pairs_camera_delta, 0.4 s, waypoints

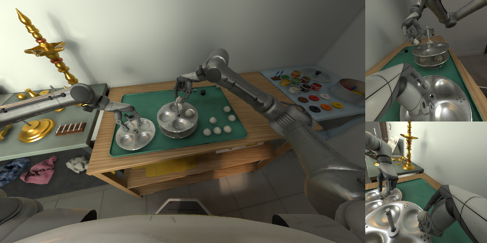R -13 -116 603, -28 80 53, -70 -55 45, 15, tips 15 30 134, 17 73 135, 7 48 70, -11 45 62. L -245 24 599, 22 84 49, -85 41 -33, 22, tips 14 -24 134, 16 -78 135, 7 -47 80, -11 -44 71. Camera 535, 0 -63 -77

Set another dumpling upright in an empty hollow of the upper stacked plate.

R: position x=-21 y=+21 z=-7 rotation rx=-0.1 ry=-1.6 rz=-1.3 grip=-15 thumb thumb_x=+0 thumb_y=+6 thumb_z=-1 index index_x=+0 index_y=-5 index_z=-1 middle middle_x=+0 middle_y=+0 middle_z=+0 ring ring_x=+0 ring_y=+0 ring_z=+0 | L: position x=+0 y=+0 z=+0 grip=+1 thumb thumb_x=+0 thumb_y=+0 thumb_z=+0 index index_x=+0 index_y=+0 index_z=+0 middle middle_x=+0 middle_y=+0 middle_z=+0 ring ring_x=+0 ring_y=+0 ring_z=+0
